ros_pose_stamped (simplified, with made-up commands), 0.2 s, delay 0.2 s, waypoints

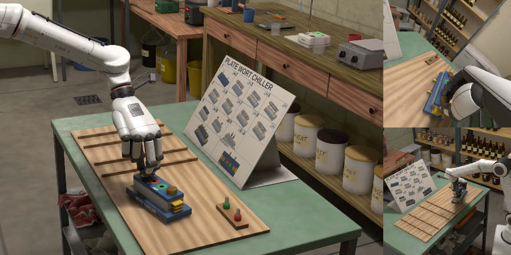R 533 -299 98, 0 0 -100, -22 -98 0, 17, tips 22 47 176, 34 85 178, 8 85 177, -14 57 83, -30 57 75. Base. Camera -363 -1322 806, 66 63 -40, 70 -72 3
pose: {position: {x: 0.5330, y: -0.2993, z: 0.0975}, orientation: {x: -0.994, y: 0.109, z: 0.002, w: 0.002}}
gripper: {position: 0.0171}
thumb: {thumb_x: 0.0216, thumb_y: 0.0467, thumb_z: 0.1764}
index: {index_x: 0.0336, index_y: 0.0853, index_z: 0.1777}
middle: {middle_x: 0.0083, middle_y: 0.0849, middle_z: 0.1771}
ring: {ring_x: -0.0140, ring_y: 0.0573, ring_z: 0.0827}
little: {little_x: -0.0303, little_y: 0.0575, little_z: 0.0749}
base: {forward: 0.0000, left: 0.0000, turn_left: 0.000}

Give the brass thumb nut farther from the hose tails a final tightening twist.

pose: {position: {x: 0.5332, y: -0.3010, z: 0.0980}, orientation: {x: -0.989, y: 0.149, z: 0.002, w: 0.002}}
gripper: {position: 0.0021}
thumb: {thumb_x: 0.0252, thumb_y: 0.0848, thumb_z: 0.1608}
index: {index_x: 0.0307, index_y: 0.0677, index_z: 0.1713}
middle: {middle_x: 0.0079, middle_y: 0.0695, middle_z: 0.1698}
ring: {ring_x: -0.0142, ring_y: 0.0580, ring_z: 0.0816}
little: {little_x: -0.0302, little_y: 0.0583, little_z: 0.0730}
base: {forward: -0.0003, left: -0.0005, turn_left: 0.000}
